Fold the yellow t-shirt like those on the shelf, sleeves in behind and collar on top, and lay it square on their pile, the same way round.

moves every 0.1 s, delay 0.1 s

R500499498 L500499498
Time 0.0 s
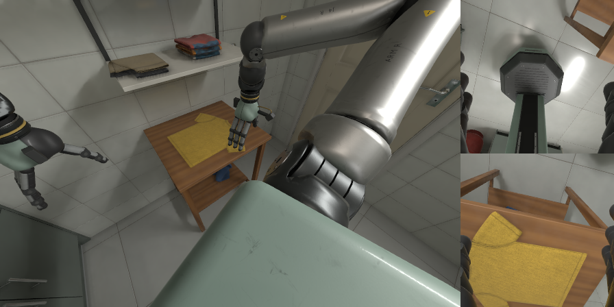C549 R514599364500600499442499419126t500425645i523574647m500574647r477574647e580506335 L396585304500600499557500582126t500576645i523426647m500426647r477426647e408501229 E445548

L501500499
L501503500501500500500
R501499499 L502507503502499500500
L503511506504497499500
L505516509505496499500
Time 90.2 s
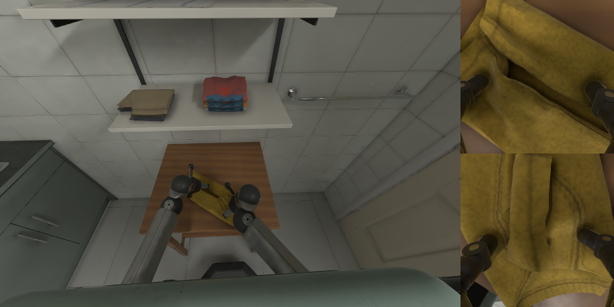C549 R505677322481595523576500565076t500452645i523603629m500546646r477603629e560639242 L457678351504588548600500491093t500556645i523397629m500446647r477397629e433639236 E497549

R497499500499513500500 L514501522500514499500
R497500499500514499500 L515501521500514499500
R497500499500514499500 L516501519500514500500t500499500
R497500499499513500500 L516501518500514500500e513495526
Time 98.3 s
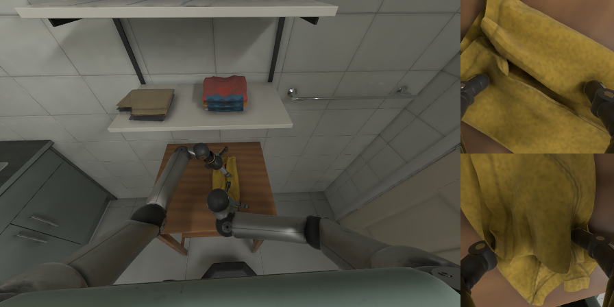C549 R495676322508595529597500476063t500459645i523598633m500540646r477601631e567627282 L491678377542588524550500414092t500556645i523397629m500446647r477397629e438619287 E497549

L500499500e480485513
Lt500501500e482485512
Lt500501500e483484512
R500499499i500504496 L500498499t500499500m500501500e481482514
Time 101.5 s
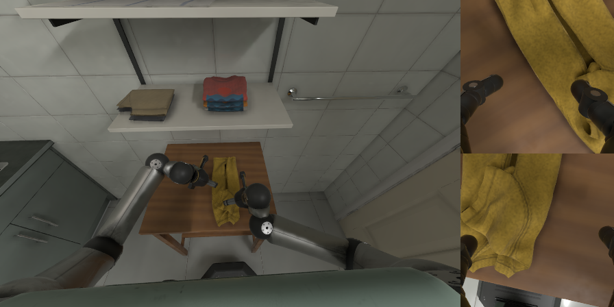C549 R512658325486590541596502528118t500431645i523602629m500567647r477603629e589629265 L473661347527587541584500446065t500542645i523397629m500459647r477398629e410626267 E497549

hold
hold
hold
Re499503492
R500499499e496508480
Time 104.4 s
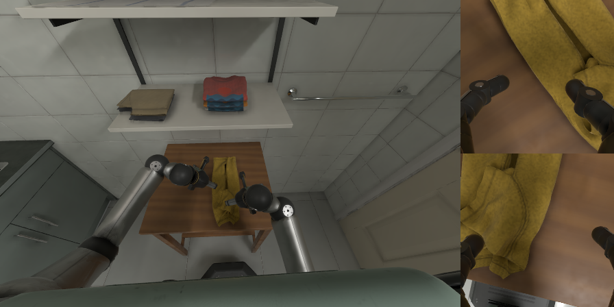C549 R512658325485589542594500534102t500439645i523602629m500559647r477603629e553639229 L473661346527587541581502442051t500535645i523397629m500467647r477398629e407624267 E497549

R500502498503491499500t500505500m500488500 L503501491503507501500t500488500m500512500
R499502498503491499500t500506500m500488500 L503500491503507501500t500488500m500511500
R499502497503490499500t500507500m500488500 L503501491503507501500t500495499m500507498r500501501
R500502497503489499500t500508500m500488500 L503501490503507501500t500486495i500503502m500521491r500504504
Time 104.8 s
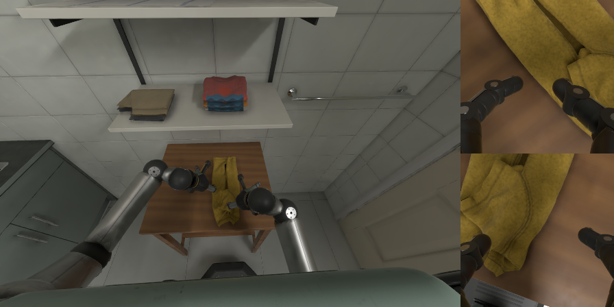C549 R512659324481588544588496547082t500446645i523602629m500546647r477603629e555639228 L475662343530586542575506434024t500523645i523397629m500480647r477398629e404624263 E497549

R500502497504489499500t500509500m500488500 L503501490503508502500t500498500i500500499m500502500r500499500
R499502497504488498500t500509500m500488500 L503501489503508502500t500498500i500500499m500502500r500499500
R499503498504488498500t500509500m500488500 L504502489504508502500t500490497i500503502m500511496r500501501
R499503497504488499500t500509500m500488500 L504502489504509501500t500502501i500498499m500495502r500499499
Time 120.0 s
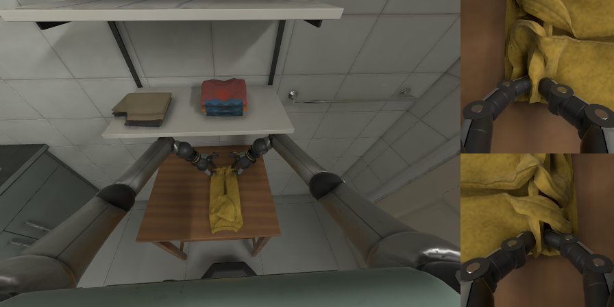C549 R505676375447585505494490599003t500491645i523593637m500511647r477597634e573605305 L477677373552585512506510401002t500509644i523410639m500489648r477410639e416606296 E497549

Ri500498502r500493505 Li500507504r500504502
Ri500498501r500493505 Li500507504
R500501498i500498501 L500500498i500506503r500503501
R501497494504500500500r500495503 L500496494504500500500r500504502
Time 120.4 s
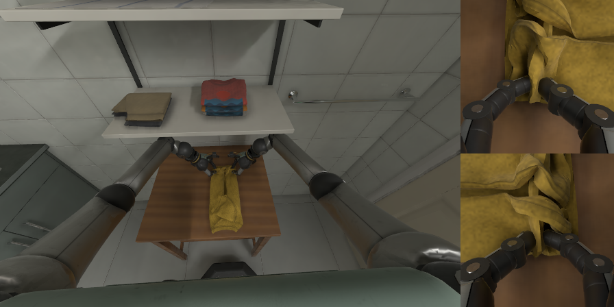C549 R505676375447585506494490599003t500491645i523589640m500511647r477590639e573605305 L477677373552585512506510401002t500509644i523418643m500489648r477415642e416606296 E497549

R501492489508500501500r500497502 L500491490508500500500i500503501r500505502
R501489486510500501500 L500487488510500501500i500503501r500505502
R501487486511500501500r500498501 L500485488510500501500r500504502
R501487485510500501500r500499500 L500486486510500500500r500503501
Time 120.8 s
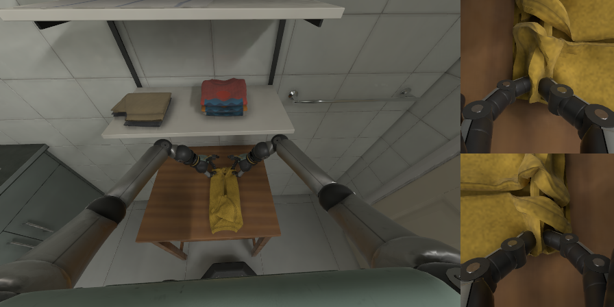C549 R505673371447583515494478597003t500491645i523584643m500511647r477586642e580610298 L477674369551584521505522403002t500509644i523422645m500489648r477420644e410610288 E497549

R501488485509500501500 L501488485509500500500
R501489485508500501500r500498501 L501489485508500500500
R501489484508500501500r500496502 L501488484508500500500
R501489481508500501500 L500488480508500501500
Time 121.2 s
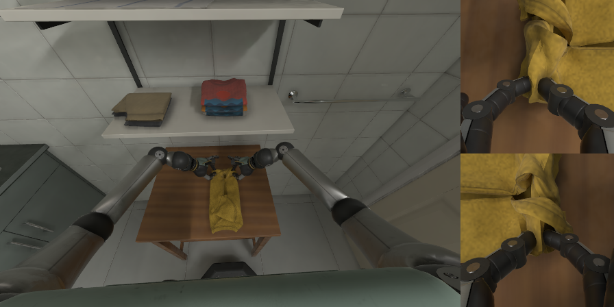C549 R506668365446580526494466594002t500491644i523584643m500511647r477584642e589615289 L477668363550580532505534406002t500509644i523423645m500489648r477423645e403615278 E497549

R502489477507500501500 L501488476508500500500
R502489476507500501500r500498501 L502488476507500500500
R502490475506500500500r500498501 L501488475506500500500
R502491472504500500500 L502490472504500500500
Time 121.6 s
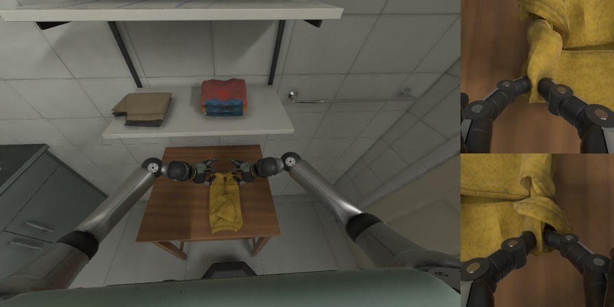C549 R506663356445576534495456590002t500491644i523584643m500511647r477581644e596618280 L478663354550576541505544411001t500508644i523423645m500489648r477423645e397618268 E497549

R502492470 L502493469
R502493468r500499500 L502493468
R502494470 L501494470
R502496481r500499500 L501496481
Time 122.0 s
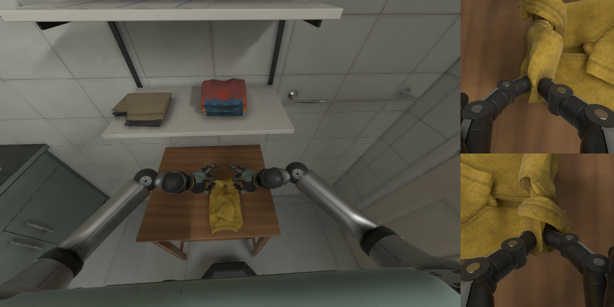C549 R507660343446576536495454589002t500491644i523584643m500511647r477579645e603619271 L479660341550575543505546412001t500508644i523423645m500489648r477423645e391619258 E497549

Rr500499500
R500500499
hold
L500499499
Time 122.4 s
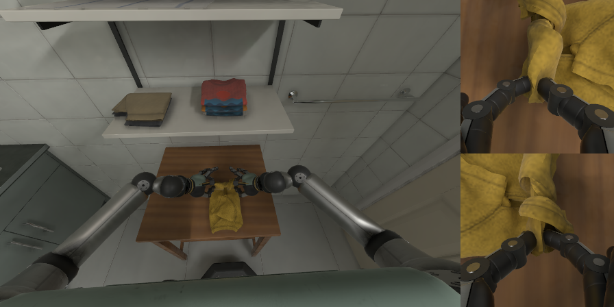C549 R507660340446576536495454589002t500491644i523584643m500511647r477578645e604619269 L479660339550576543506546412001t500508644i523423645m500489648r477423645e390619256 E497549

hold
hold
R501500486499500500500 L501501486498500500500
R502501474497500500500 L501502473497500500500e492497491
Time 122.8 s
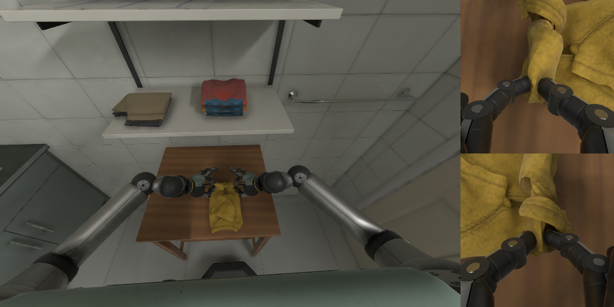C549 R507659340446576536495454589002t500491644i523584643m500511647r477578645e604619269 L479659338550576542506546411001t500508644i523423645m500489648r477423645e390619256 E497549

R503502467496500500500 L502501467496501500500
R502502467496500500500 L502502467496501500500
R502506472496500500500 L502507470496500500500
R502510475496500500500 L501511474495500500500
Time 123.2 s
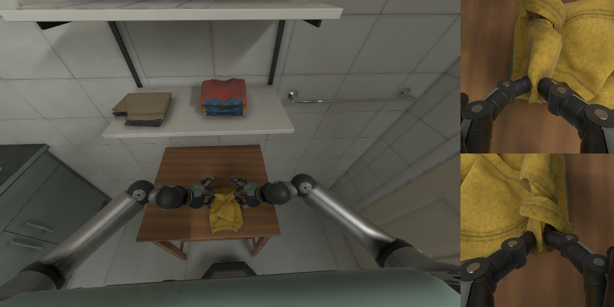C549 R508661326446578532495459591002t500491644i523584643m500511647r477578645e608619264 L480661325550578538505541409001t500508644i523423645m500489648r477423645e387618251 E497549

R501512475495500500500 L501512476495500500500
R501512477495500499500 L501512477495500499500
R501510483496500499500 L501510482496500499500
R501508488497499500500 L501508488497500500500
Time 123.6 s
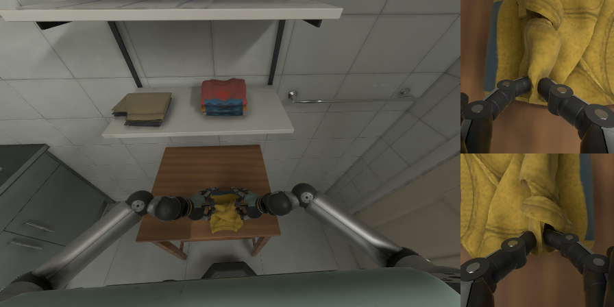C549 R509666317446580526495466594002t500491644i523584643m500511647r477578645e610619258 L480666315551580532506534406001t500509644i523423645m500489648r477423645e385618246 E497549

R501508491497499500500 L501507492497500500500
R501507492497500500500 L501507493497500500500
R500504495 L500504495498501500500
R500501497499500500500
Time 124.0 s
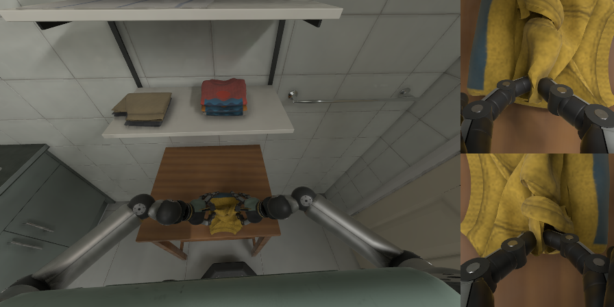C549 R509669313446581522494470595002t500491644i523584643m500511647r477578645e610619256 L480669311551581529506530405001t500509644i523423645m500489648r477423645e385618244 E497549

hold
L500500499
hold
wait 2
R500501497 L500501495499500500500
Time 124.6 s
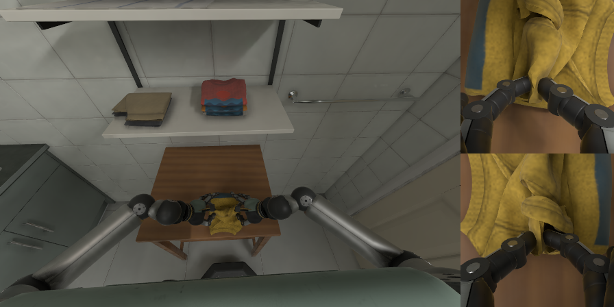C549 R509669313446581522494471595002t500491644i523584643m500511647r477578645e610619256 L480669311551581528505530405001t500509644i523423645m500489648r477423645e385618244 E497549

R500502493499500500500 L500503491
R500503491 L500504488499500500500
R499503492499500500500 L499504488499500500500
R499503493498500499500 L499503491499500500500
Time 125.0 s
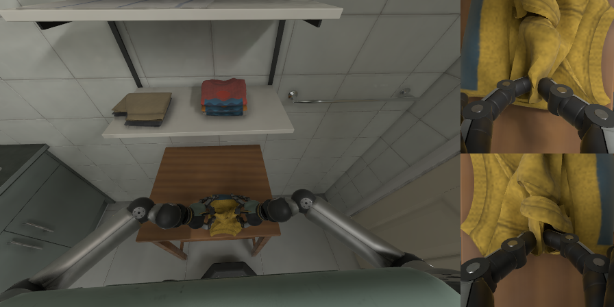C549 R509671310446582521494472596002t500491644i523584643m500511647r477578645e610620255 L480671308551582527505528404001t500509644i523423645m500489648r477423645e385618242 E497549

R500502495 L500503494499500500500
R500502496499500500500 L501503495498500500500
R501502496499500500500 L500503495
R501501497499500500500 L500501496
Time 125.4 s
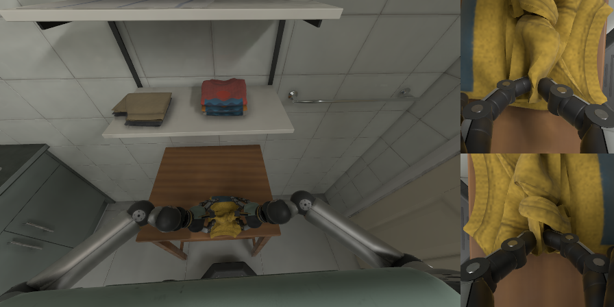C549 R509672308447582519494474596002t500491644i523584643m500511647r477578645e610620255 L480673305551582525505526404001t500509644i523423645m500489648r477423645e385618240 E497549

hold
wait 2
Rt500525485i500506496m500460473r500502499 Lt500477486i500497499m500541472r500497499
Rt500508494m500480488r500511495 Lt500493494i500488494m500521487r500488494
Rt500488500i500513491m500505498r500520488 Lt500512500i500482490m500495497r500485492
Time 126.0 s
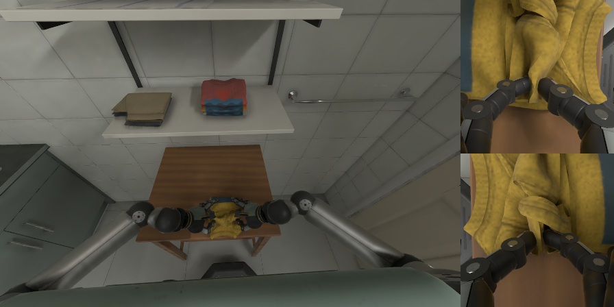C549 R509672308447582519494474596003t500491644i523585643m500511647r477579644e610620255 L480673304551582525505526404002t500509644i523421645m500489648r477421645e384618240 E497549

Rt500482501i500518486m500515500 Lt500519501i500479486m500484499r500482489
Rt500480501m500518501r500513491 Lt500520501i500487491m500481500r500484489
R500499500i500509492m500517501r500509493 Lt500515501i500491493
Rt500493500i500506494m500507500 Lt500506500m500494500r500494495
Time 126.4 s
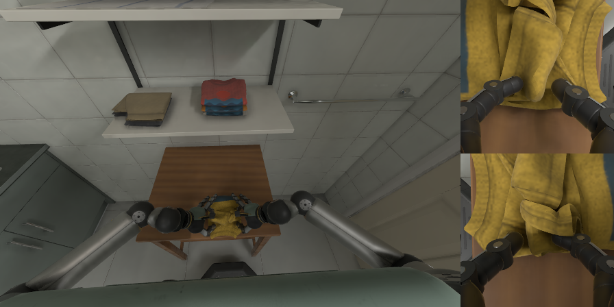C549 R509672308447582519494474596031t500475645i523598633m500524647r477599632e610620255 L480673304551582525505526404032t500525645i523400632m500476646r477401633e384618240 E497549

Rt500499500i500503498m500501500 Lt500501500
Ri500504496 Lm500501500
Rt500506498i500502498m500491498r500500499 L500499500t500496499m500506499
Rt500511497i500497502m500485496r500497503 Lt500491498i500502502m500514497r500503503
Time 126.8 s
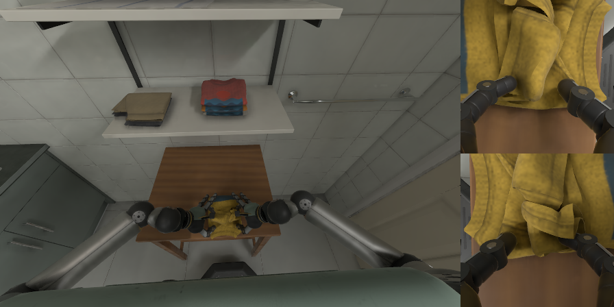C549 R509672308447582519494474596038t500471645i523601631m500527647r477601630e610620255 L480673304551582525505526404038t500529645i523398630m500473646r477398630e384618240 E497549

Rt500511497i500494505m500485496r500494505 Lt500499500i500499499m500501500r500500499
R500497500t500497501i500502498m500505502r500504496 L500497500t500502501m500496501
R500492501499500500500r500505496 L500492500499500500500r500498498
R500489501498500500500m500511503 L500489501498500500500i500498498m500496501
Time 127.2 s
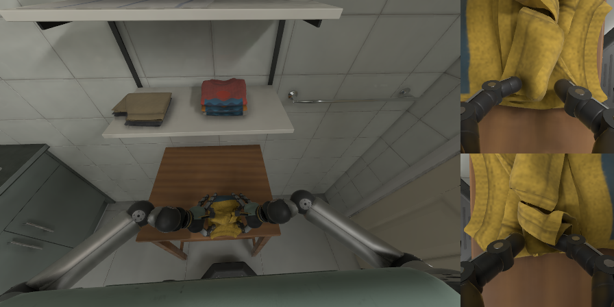C549 R509671308447583519494475597023t500478643i523599632m500518645r477599633e610620255 L480672305551582525505526403032t500526644i523399631m500476646r477399630e384618241 E497549

R500489501498500500500 L500489501498500500500
R500489501498500500500 L501489501498500500500
R500488501498500500500 L501489500498500500500
R500488501498500500500 L500489500498500500500
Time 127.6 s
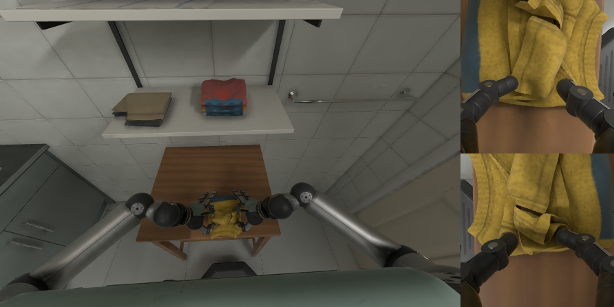C549 R509666309447583516494478597036t500472645i523602629m500526647r477602629e610619259 L480667306551583522506523403036t500528645i523399631m500474646r477397629e384618245 E497549

R500489501 L500489500498500500500
R500492501499500500500 L500491501498500500500
R500496500
hold
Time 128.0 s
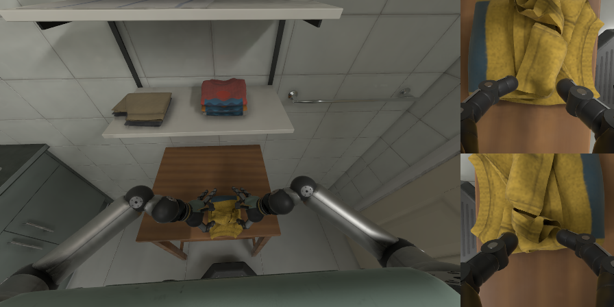C549 R509663310447583514494480598036t500472645i523602629m500526647r477602629e609618264 L480663306551584520506520402036t500528645i523399631m500474646r477397629e385617249 E497549

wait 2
R500499499
R500499501e501497505 L499499501
R499501513499500499500e499491519 L497500513500500501500
R499503528499500497500e494490530 L495501529499500502500e505495526
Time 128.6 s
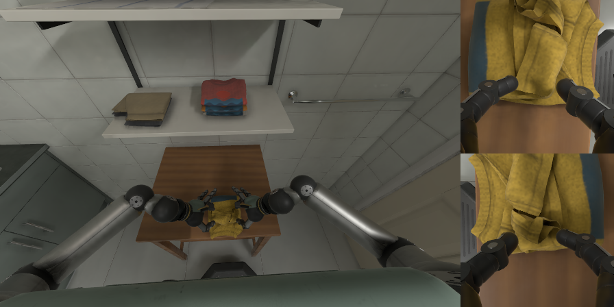C549 R509663310447583514494480598036t500472645i523602629m500526647r477602629e609617265 L480663306551584520506520402036t500528645i523399631m500474646r477397629e385617250 E497549

R499504537499501496500e488491534 L494502538498499503500e504490536
R499505537499501496500e489489534 L494502539498499503500e504487537
R499505529498500496500e491486532 L496504530498500503500e504487533
R499506520497500496500e491486529 L498507521497500504500e505487529
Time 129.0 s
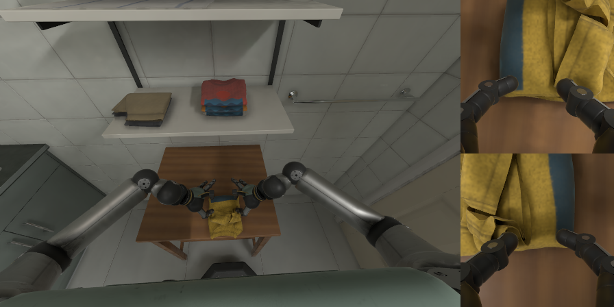C549 R508665324451586513494482598036t500472645i523602629m500526647r477602629e605613278 L478665320548586518506518402036t500528645i523399631m500474646r477397629e387613262 E497549

R499507517496501496500e487490524 L499510517496499504500e508488528
R499508516496501496500e486491522 L500510516495499504500e511492525
R499510511494500496500e486491521 L500511512493499503500e513495522
R499510506493500496500e486492519 L500510506492500502500e512495519
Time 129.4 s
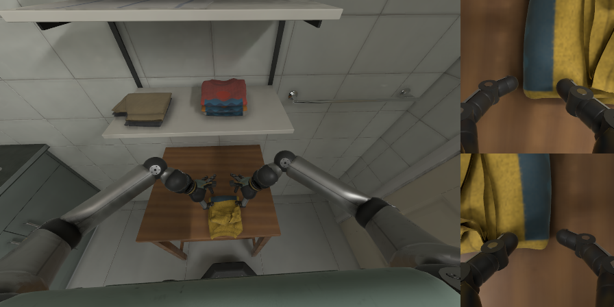C549 R508668332456589508494488599036t500472645i523602629m500526647r477602629e601608289 L477669329542590513506512401036t500528645i523399631m500474646r477397629e389608274 E497549

R500510502492500496500e486493517 L500510502492500502500e511494518
R500509501492500497500e487493516 L501509501492500502500e511494518
R500508501493500497500e488493514 L500508501493500502500e510494516
R500506500494500498500e490494512 L501506500494500502500e509494514
